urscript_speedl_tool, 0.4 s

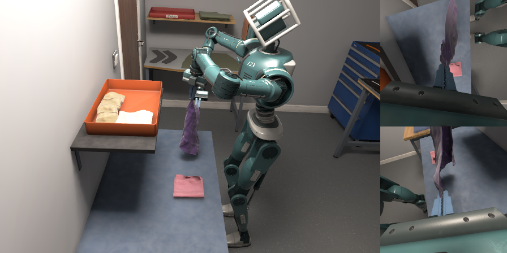R 88 829 1403, -8 62 -78, -100 -3 7, 2. L 45 631 1202, -11 99 2, 92 11 -38, 2. Base. Camera 1028, 3 56 83, 100 -6 0

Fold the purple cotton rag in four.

speedl(in_tool([0.027, 0.012, -0.040, -0.01, -0.22, -0.04]), a=5) # right
rq_move(255) # right
speedl(in_tool([-0.015, 0.010, 0.004, 0.02, 0.01, -0.02]), a=5) # left
rq_move(255) # left
set_base([0.000, 0.000, 0.000])
